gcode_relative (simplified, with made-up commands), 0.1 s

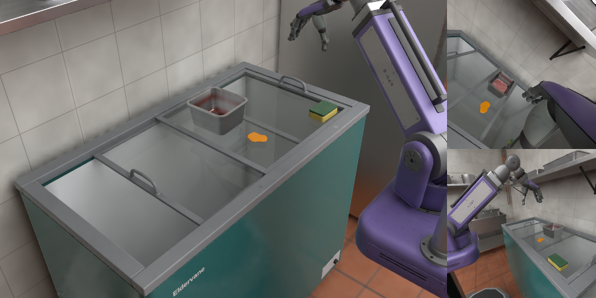R 523 -138 1231, 0 0 -100, 100 0 0, 93, tips 15 -10 122, 21 103 119, 4 105 123, -13 105 119, -28 101 98. Camera -172 977 1779, 56 -59 -58, -74 -67 -3

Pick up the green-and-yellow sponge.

G91 G1 X5.1 Y-12.9 Z-16.3
